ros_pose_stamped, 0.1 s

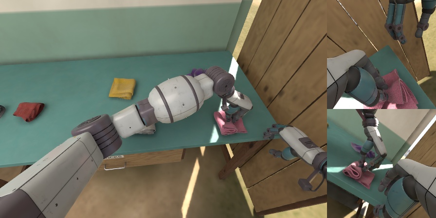R 420 -452 878, 35 0 -94, 94 1 35, 35, tips 21 30 153, 30 86 154, 6 86 154. L 572 -366 849, 0 -2 -100, 0 100 -2, 1, tips 21 -42 155, 30 -62 155, 7 -64 154. Base. Head -6 52. Camera 184 -8 1450, 62 -6 -78, -10 -99 0
right_pose: {position: {x: 0.4203, y: -0.4516, z: 0.8781}, orientation: {x: 0.694, y: 0.698, z: 0.123, w: 0.125}}
right_gripper: {position: 0.0352}
right_thumb: {thumb_x: 0.0210, thumb_y: 0.0301, thumb_z: 0.1531}
right_index: {index_x: 0.0296, index_y: 0.0857, index_z: 0.1542}
right_middle: {middle_x: 0.0060, middle_y: 0.0856, middle_z: 0.1543}
left_pose: {position: {x: 0.5725, y: -0.3656, z: 0.8488}, orientation: {x: 0.000, y: -1.000, z: 0.012, w: 0.002}}
left_gripper: {position: 0.0012}
left_thumb: {thumb_x: 0.0214, thumb_y: -0.0415, thumb_z: 0.1546}
left_index: {index_x: 0.0303, index_y: -0.0621, index_z: 0.1547}
left_middle: {middle_x: 0.0066, middle_y: -0.0641, middle_z: 0.1543}
base: {forward: 0.0000, left: 0.0000, turn_left: 0.000}
head: {pan: -0.101, tilt: 0.901}

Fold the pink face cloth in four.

right_pose: {position: {x: 0.4205, y: -0.4515, z: 0.8781}, orientation: {x: 0.694, y: 0.698, z: 0.122, w: 0.125}}
right_gripper: {position: 0.0355}
right_thumb: {thumb_x: 0.0213, thumb_y: 0.0300, thumb_z: 0.1529}
right_index: {index_x: 0.0295, index_y: 0.0860, index_z: 0.1543}
right_middle: {middle_x: 0.0061, middle_y: 0.0857, middle_z: 0.1543}
left_pose: {position: {x: 0.5723, y: -0.3676, z: 0.8488}, orientation: {x: -0.001, y: -1.000, z: 0.013, w: 0.002}}
left_gripper: {position: 0.0000}
left_thumb: {thumb_x: 0.0234, thumb_y: -0.0625, thumb_z: 0.1476}
left_index: {index_x: 0.0293, index_y: -0.0511, index_z: 0.1507}
left_middle: {middle_x: 0.0066, middle_y: -0.0611, middle_z: 0.1523}
base: {forward: -0.0001, left: 0.0000, turn_left: 0.000}
head: {pan: -0.100, tilt: 0.900}
